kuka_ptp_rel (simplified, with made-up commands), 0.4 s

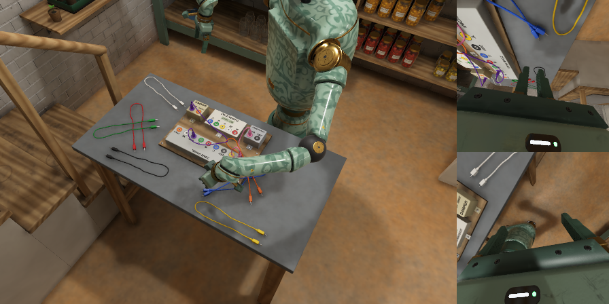R joints 93 76 -92 133 -134 97 -151, 386 -312 198, 21 -1 -98, -1 -100 1, 110. L joints 51 50 -34 71 116 -94 149, 566 368 140, 26 -50 -83, 89 45 1, 17. Torso joints 363. Base. Camera 706 1003 1195, -19 -55 -81, -94 33 0

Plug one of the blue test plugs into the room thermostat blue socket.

L: PTP_REL {A1 -3.30, A2 -2.67, A3 0.46, A4 -4.40, A5 -3.28, A6 4.36, A7 -6.45}
